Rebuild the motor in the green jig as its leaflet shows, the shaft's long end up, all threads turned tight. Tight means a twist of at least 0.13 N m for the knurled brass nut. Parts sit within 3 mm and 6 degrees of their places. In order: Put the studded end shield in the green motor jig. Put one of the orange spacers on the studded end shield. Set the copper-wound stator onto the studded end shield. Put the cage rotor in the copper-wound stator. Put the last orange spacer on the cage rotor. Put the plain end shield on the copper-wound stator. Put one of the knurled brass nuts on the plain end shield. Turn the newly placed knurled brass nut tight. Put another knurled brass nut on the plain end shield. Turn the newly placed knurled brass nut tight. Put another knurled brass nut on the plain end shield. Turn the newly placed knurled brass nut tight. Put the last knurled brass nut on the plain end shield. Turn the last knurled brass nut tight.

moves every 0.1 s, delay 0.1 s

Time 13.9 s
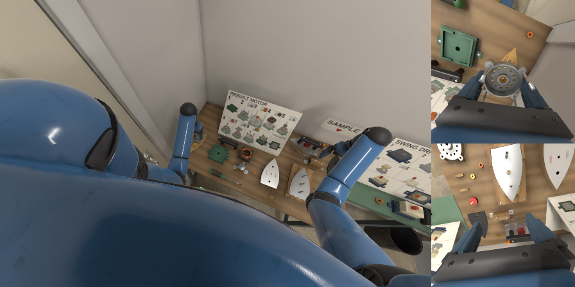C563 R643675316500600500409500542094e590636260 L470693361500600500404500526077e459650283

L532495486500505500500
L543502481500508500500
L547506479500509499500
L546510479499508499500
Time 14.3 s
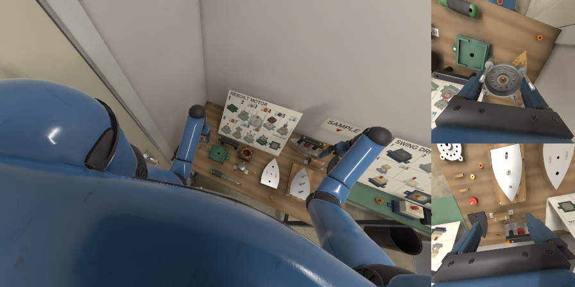C563 R643675316500600500409500542094e589636260 L485692354499600501406499535077e461650279

L541520481499507499500
L534529484500505499500
L523533489
L513533494500499499500
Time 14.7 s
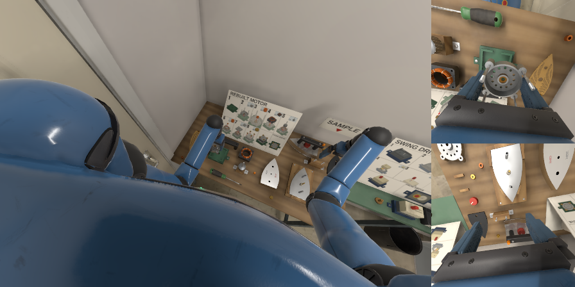C563 R643675316500600500409500542094e589636260 L502702346500600500410500543077e462650277

L506526498500498499500
L502517499
L500508499500499500500
L500502499
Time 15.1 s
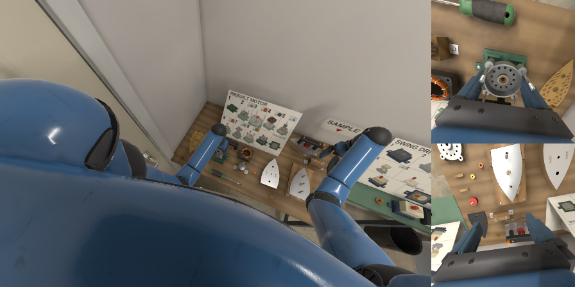C563 R643675316500600500409500542094e589636260 L504713345500600500409500542077e462650277

hold
hold
L500501501501500500500
L501502501
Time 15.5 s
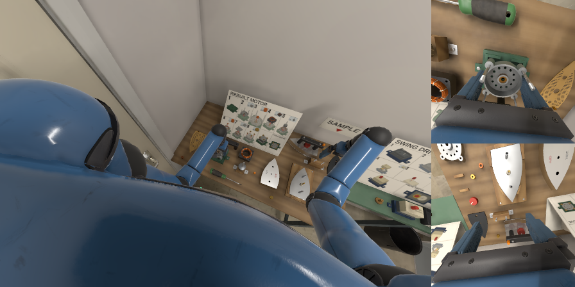C563 R643675316500600500409500542094e589636260 L505713345500600500409500541077e462650277

L501503500
L500503500
L500503500
L500502500
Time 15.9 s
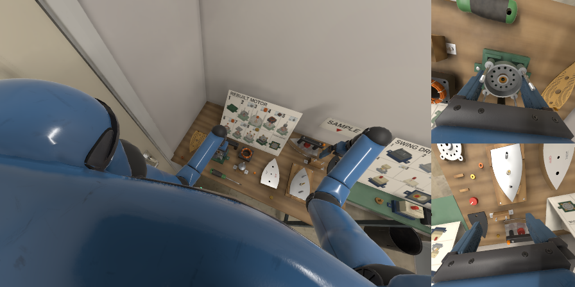C563 R643675316500600500409500542094e589636260 L505715345500600500409500541077e462650277

L500502500
hold
L500500500
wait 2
L499501500
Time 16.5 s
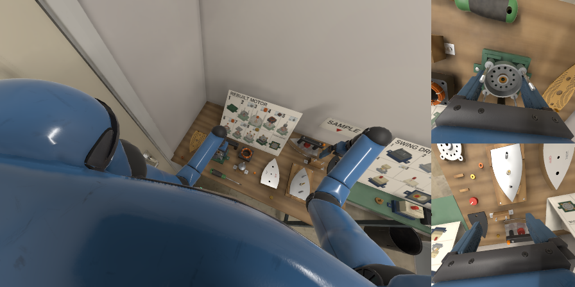C563 R643675316500600500409500542094e589636260 L505716345500600500409500541077e462650277

L499502500
L500503500
L500503500
L500502500
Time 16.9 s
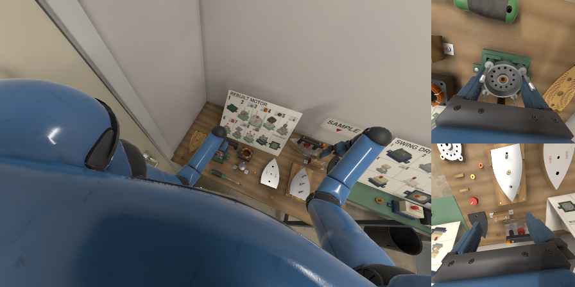C563 R643675316500600500409500542094e589636260 L505717346500600500409500541077e463650278

L499502499500500500517
hold
hold
hold
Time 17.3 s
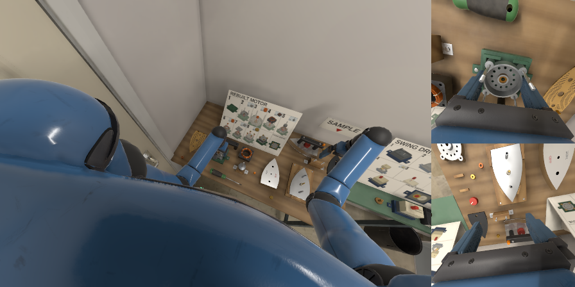C563 R643675316500600500409500542094e589636260 L505717346500600500409500541084e462650278

L500500500
hold
hold
hold
L500491500
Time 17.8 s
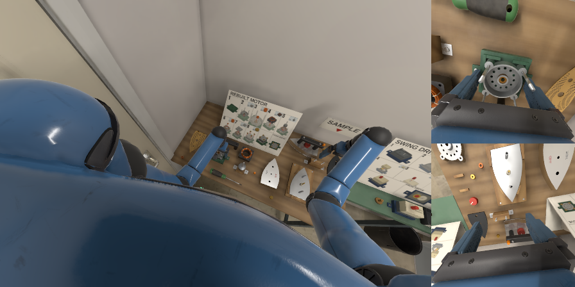C563 R643675316500600500409500542094e589636260 L505717345500600500409500541094e463650278

L500481500
L500470499
L499462499
L499456500500502500500
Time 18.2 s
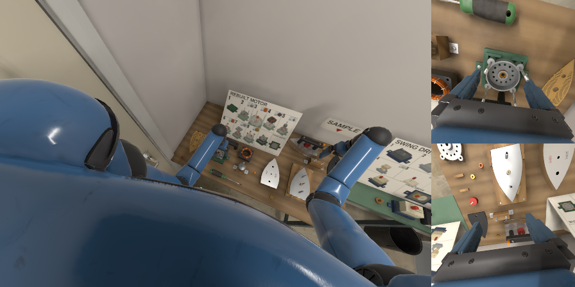C563 R643675316500600500409500542094e589636260 L505705345500600501409500541094e462650277

L498453500499503500460
L488458499499502500460
L476468498500500500460
L461483496500497500500
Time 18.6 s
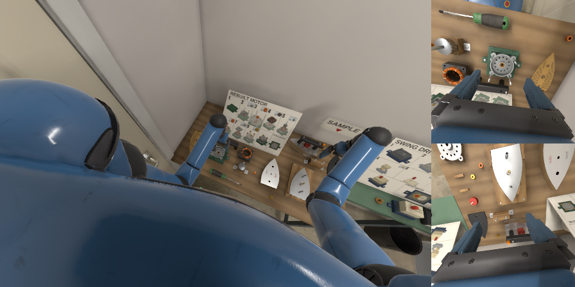C563 R643675316500600500409500542094e589636260 L501689345501600501410500544087e461650277

L449496495499493501460
L443502494499490501470
L443503494500489501500
L447512495500490501500
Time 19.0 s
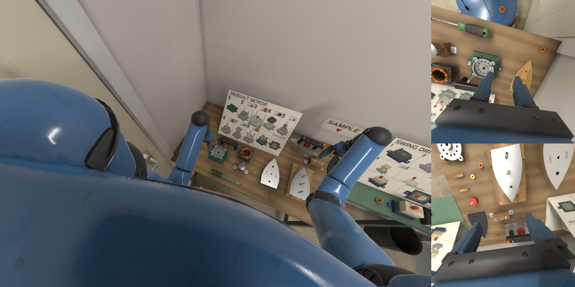C563 R643675316500600500409500542094e590636260 L479686343501600500406501533036e457651269

L452523496500490501500
L456531496500491501500
L458536496500492501500
L464535496500493501500
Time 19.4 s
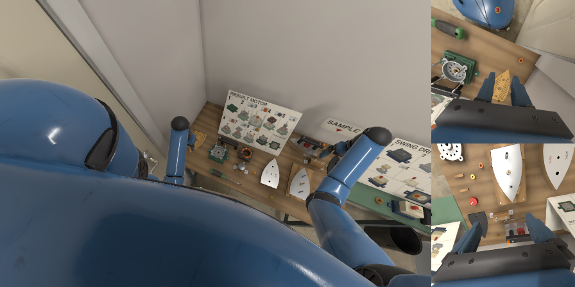C563 R643675316500600500409500542094e589636260 L459697341501600500402501520036e456651262

L471530497500494500500
L481523498
L490517498501499501500
L496510499
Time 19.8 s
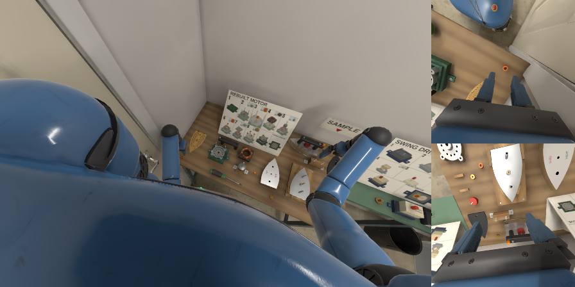C563 R643675316500600500409500542094e590636260 L448709340501600500401501513036e458651261

hold
hold
hold
L500506500
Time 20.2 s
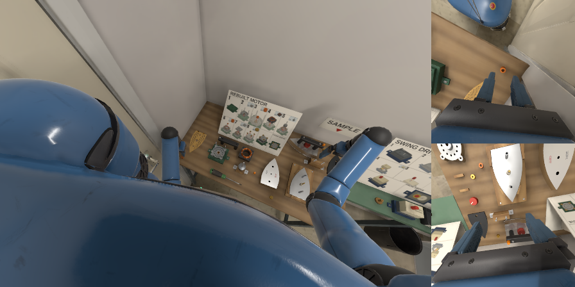C563 R643675316500600500409500542094e589636260 L447711340500600501401500513036e457651260

L500514500499500500500
L500519499
L500522499
L500521500
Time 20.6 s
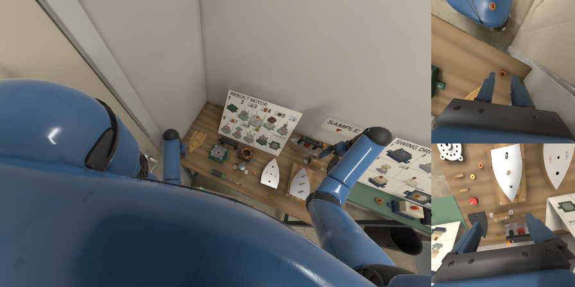C563 R643675316500600500409500542094e589636260 L447718340500600499401500513036e457651261

L500516500
L500510500
L500506500
L500503500
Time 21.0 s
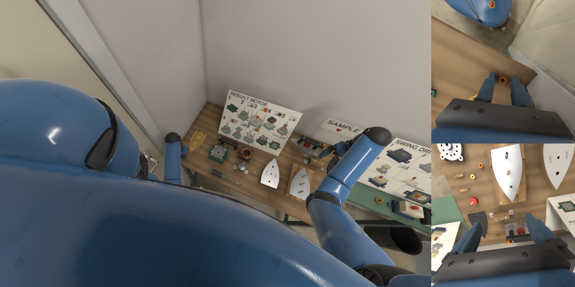C563 R643675316500600500409500542094e589636260 L447724340500600499401500513036e457651262

hold
hold
L500499500500500500471
hold
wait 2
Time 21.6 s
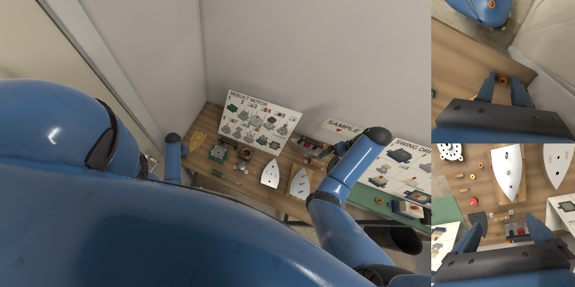C563 R643675316500600500409500542094e589636260 L447724340500600500401500513033e457651262

hold
hold
hold
hold
L500491500
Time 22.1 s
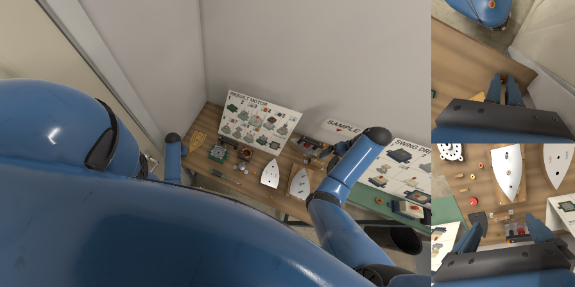C563 R643675316500600500409500542094e589636260 L447724340500600500401500513015e457651262

L500480500
L500469499
L502461499500500500500
L513458501500503500500
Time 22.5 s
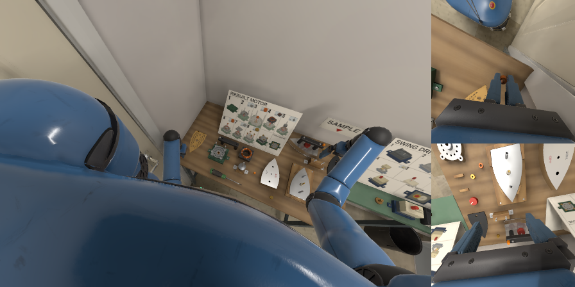C563 R643675316500600500409500542094e589636260 L447713340500600500401500513015e457651260

L526457502500506500500
L536458503500509500500
L541461504499511500500
L545469505499512499500
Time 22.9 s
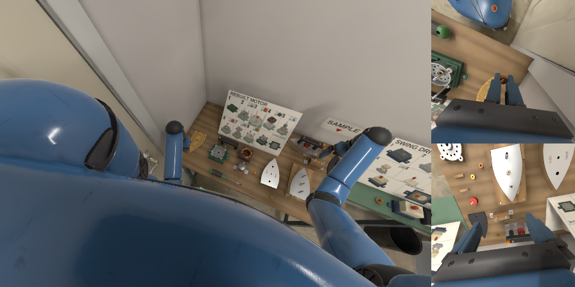C563 R643675316500600500409500542094e590636260 L460695341499600501403499523015e456651263

L549477505499513499500
L553487505499513499500
L557495505500513499500
L559498506500513499500
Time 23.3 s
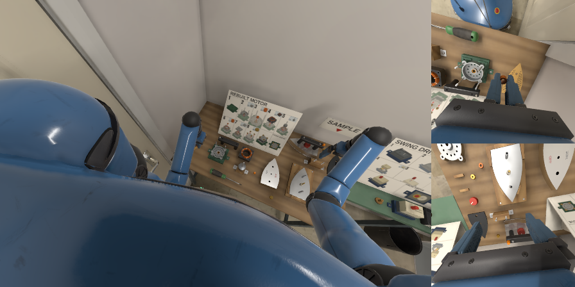C563 R643675316500600500409500542094e590636260 L482686343500600500409500541015e458651272

L556501505500512499500
L543515504500507500500
L528531503
L514541501500500499500
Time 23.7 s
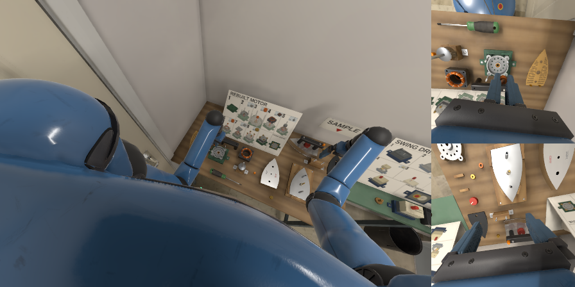C563 R643675316500600500409500542094e589636260 L502690345499600500415499553015e463650279

L505544500
L500540499500499499500
L499533499
L500524500
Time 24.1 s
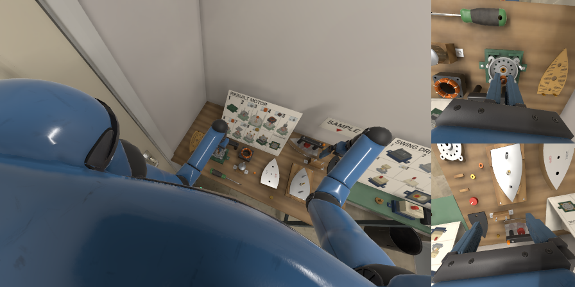C563 R643675316500600500409500542094e590636260 L505708346500600500415500552015e463650278

L501515500
L500507500
hold
hold
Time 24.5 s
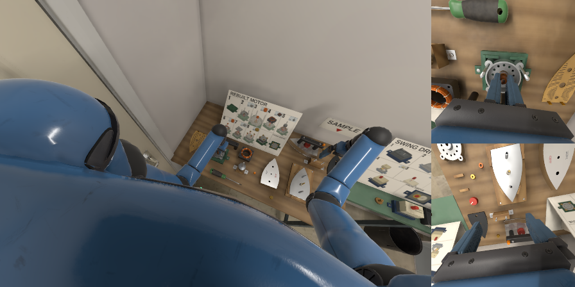C563 R643675316500600500409500542094e589636260 L505714346500600500415500552015e462650278

hold
L500501499
L500503500
L500504500
L500504500
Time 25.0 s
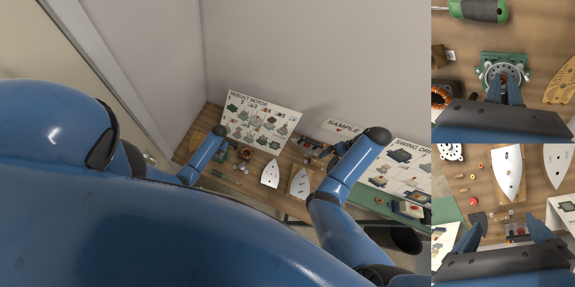C563 R643675316500600500409500542094e589636260 L505715346500600500415500552015e463650278

L500503500
L500503500
hold
L500501500
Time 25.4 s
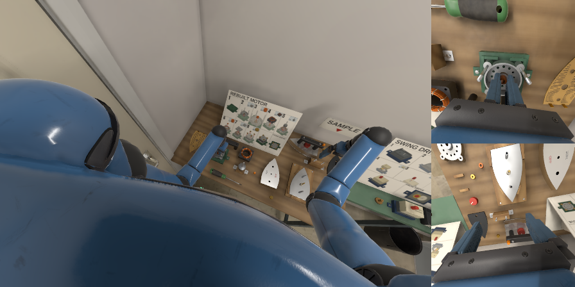C563 R643675316500600500409500542094e589636260 L505716346500600500415500552015e463650278

L500501500
hold
hold
L500500500500500500510
L500500500500500500509
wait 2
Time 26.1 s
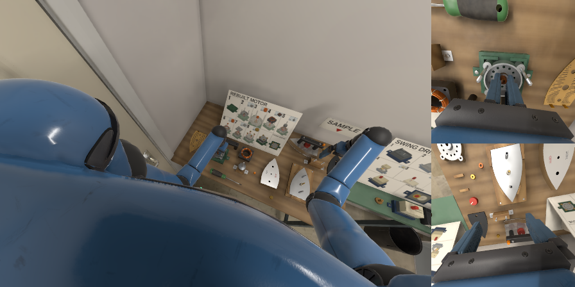C563 R643675316500600500409500542094e589636260 L505717346500600500415500552015e463650278

hold
hold
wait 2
L499491499
L499481499
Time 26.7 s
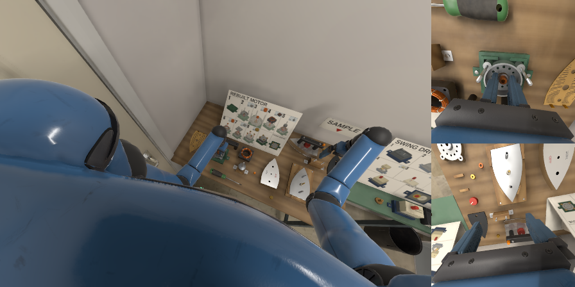C563 R643675316500600500409500542094e589636260 L505716346500600500415500552024e463650278

L500471500
L501463500500502500500
L506459500500509500500
L514461500500519500540
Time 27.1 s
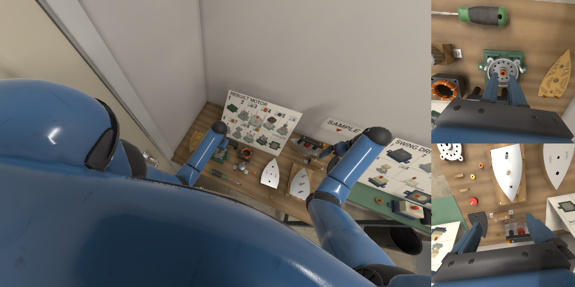C563 R643675316500600500409500542094e590636260 L505702346500600500416500555024e463650278

L531475499500532500540
L546491498500542501540
L553501498500545501540
L554506498500545500540
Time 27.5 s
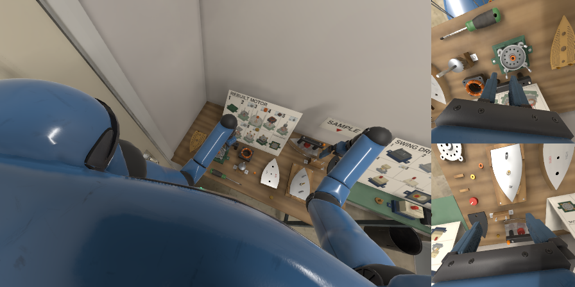C563 R643675316500600500409500542094e590636260 L521694345499600500455499590042e472648285

L552511497500544499540
L549516497500541499530
L538522498500535500500
L525526499500529499500
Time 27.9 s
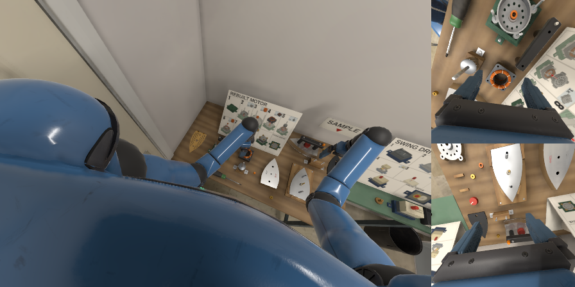C563 R643675316500600500409500542094e589636260 L544701344499600500524500597094e484644292

L513524500500520499500
L505518500500512499500
L501509500500506499500
L499503500
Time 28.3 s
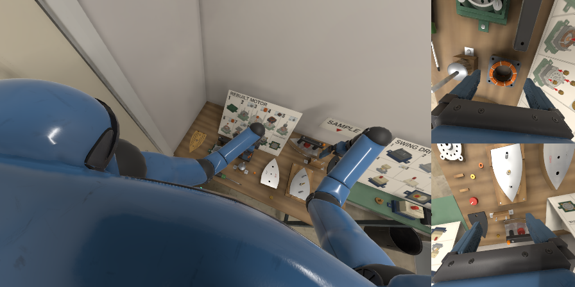C563 R643675316500600500409500542094e589636260 L548709344500600500545500589094e487642293

hold
hold
L500506500
L500512500
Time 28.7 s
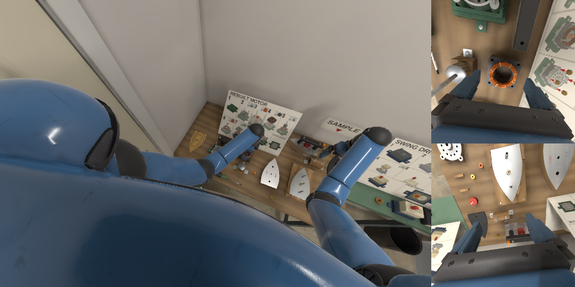C563 R643675316500600500409500542094e589636260 L548709344500600500545500589094e487642293

L500517500
L499520500
L499518499
L500514500
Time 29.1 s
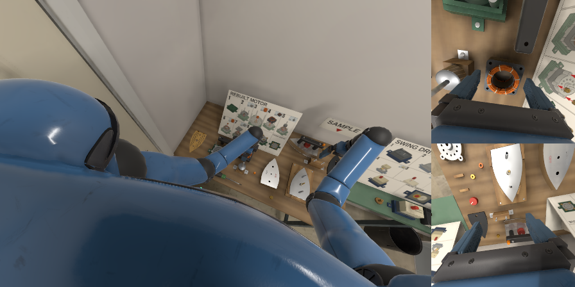C563 R643675316500600500409500542094e589636260 L548718344500600500545500589094e488641294

L500510500
L500506500
hold
hold
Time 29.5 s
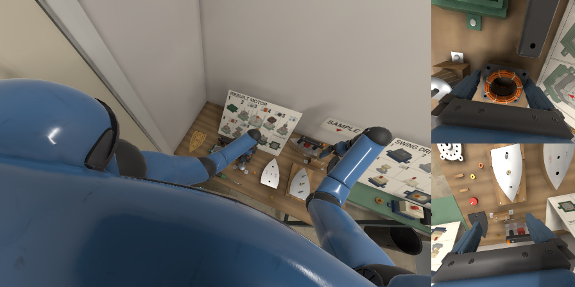C563 R643675316500600500409500542094e589636260 L548722344500600500545500589094e488641295

L500499500500500500473
hold
hold
hold
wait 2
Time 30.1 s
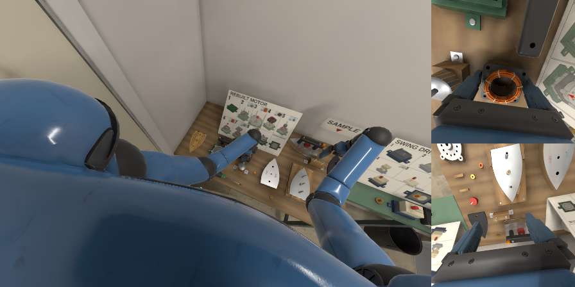C563 R643675316500600500409500542094e589636260 L548721344500600500545500589078e489641295

hold
hold
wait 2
L500492499
L500483499
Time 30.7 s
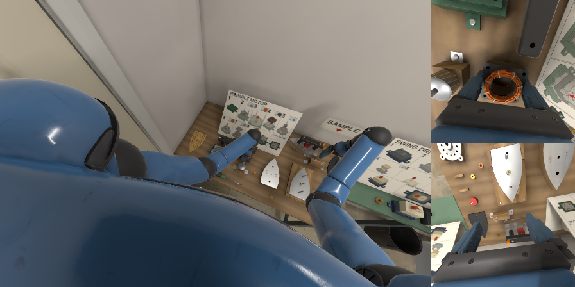C563 R643675316500600500409500542094e589636260 L548721343500600499545501589078e488641294

L501470501
L500460500501499500500
L499454500500492500500
L498452499500484500500
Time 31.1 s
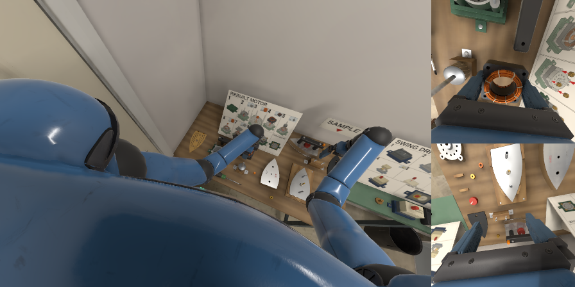C563 R643675316500600500409500542094e589635260 L548706343500600500540500591078e486643292

L496451500500478500500
L492451500500474500500
L483453501500471500500
L473460501500469500500
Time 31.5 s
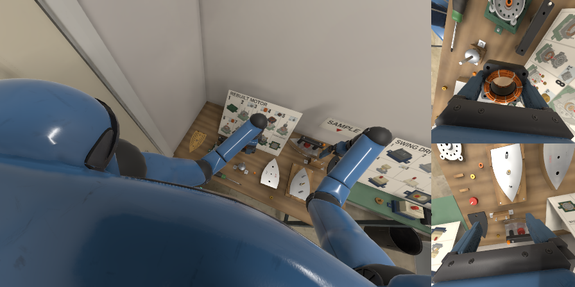C563 R643675316500600500409500542094e589636260 L543685343500600500503499600078e484643292

L462480501500467500500
L454498502500465500500
L451507501499463500500
L451508502500463500500
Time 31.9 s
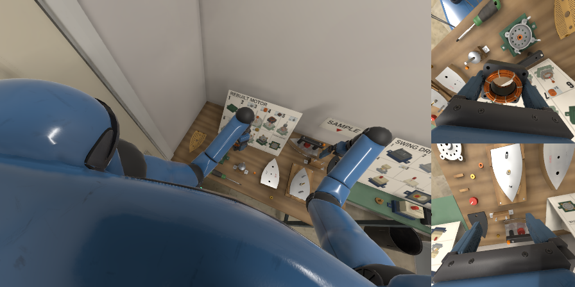C563 R643675316500600500409500542094e589636260 L525682344500600500452500588078e474647287

L454512502500463501500
L458517501500464500500
L469522500500470500500
L481525500500477500500
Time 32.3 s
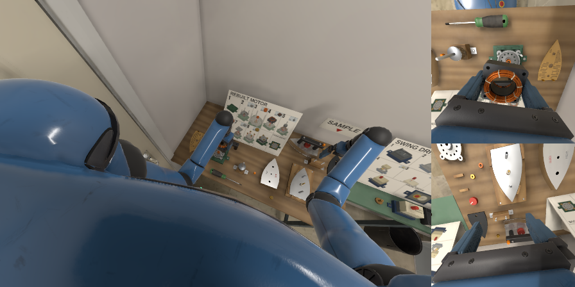C563 R643675316500600500409500542094e590636260 L507691345500600500414500551078e464650279

L492519500500487501500
L498511499
L501504499
L500499499
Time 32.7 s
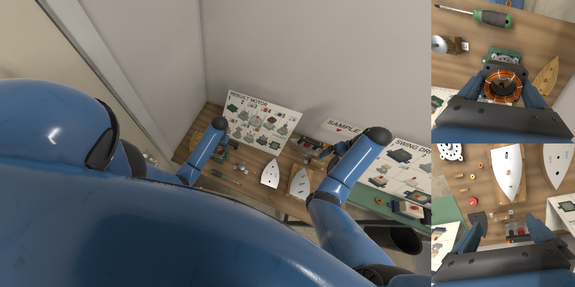C563 R643675316500600500409500542094e589636260 L505698345500600500409500541078e463650278

hold
hold
hold
hold
L500498500
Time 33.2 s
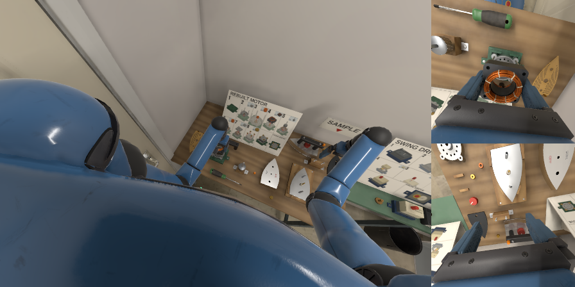C563 R643675316500600500409500542094e590636260 L505698345500600500409500541078e463650278

L500499500501500499500
L500500500
L500501500
L500502500
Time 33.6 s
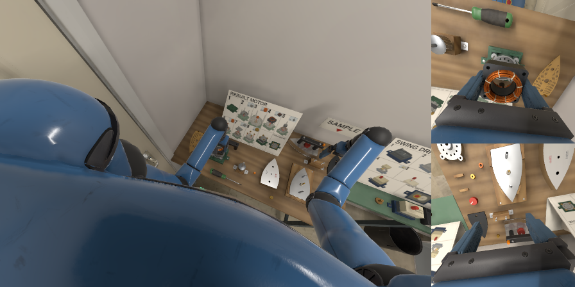C563 R643675316500600500409500542094e589636260 L505699345500600501409500541078e462650277

L500503499
L500503499
L500503499
L500502500
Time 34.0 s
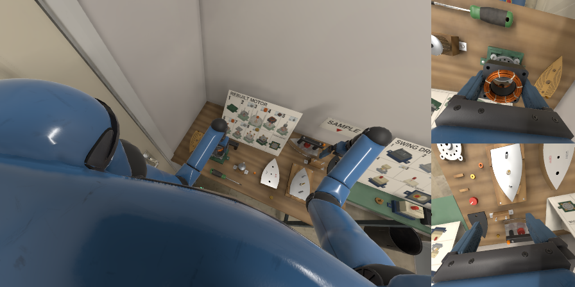C563 R643675316500600500409500542094e589636260 L505702345500600501409500541078e462650277

L500502499
L500502499
L500503499
L500503500
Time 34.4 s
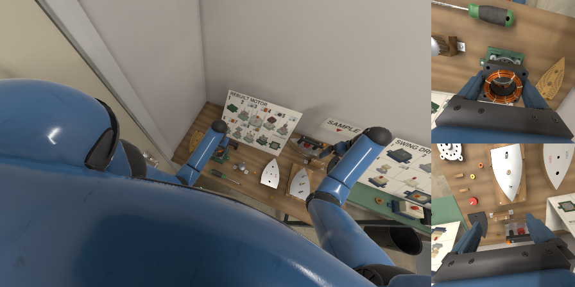C563 R643675316500600500409500542094e589636260 L505704345500600501409500541078e462650277

L500502500
L500502500
L500503499
L499503499
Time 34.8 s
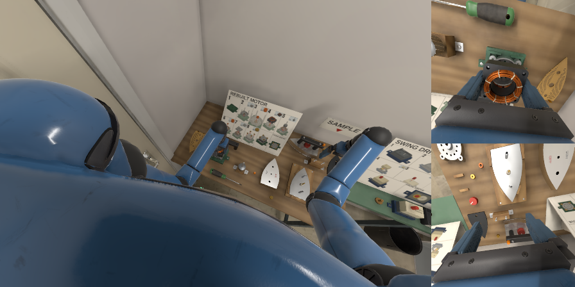C563 R643675316500600500409500542094e589636260 L505707345500600501409500541078e462650277

L499502499
L500502500
L500503500
L500503499
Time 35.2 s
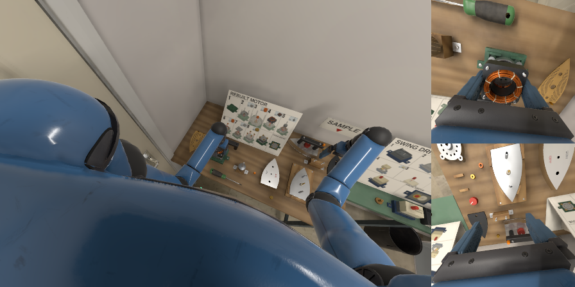C563 R643675316500600500409500542094e589636260 L505709345500600501409500541078e462650277

L500502499
L500502499
L500502500
L500503500
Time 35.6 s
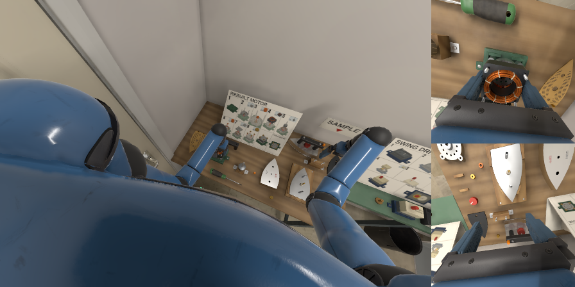C563 R643675316500600500409500542094e589636260 L505712345500600501409500541078e462650277

L500503500
L500502499
L500502499
L500501499
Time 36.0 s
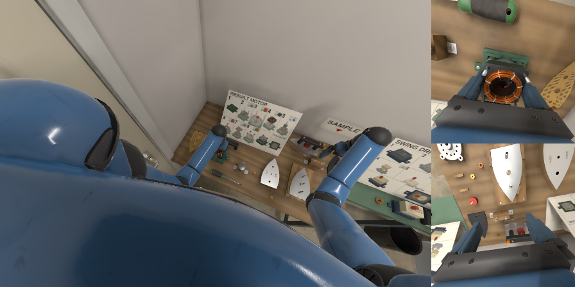C563 R643675316500600500409500542094e589636260 L505714345500600501409500541078e462650277

hold
hold
L500497500
hold
hold
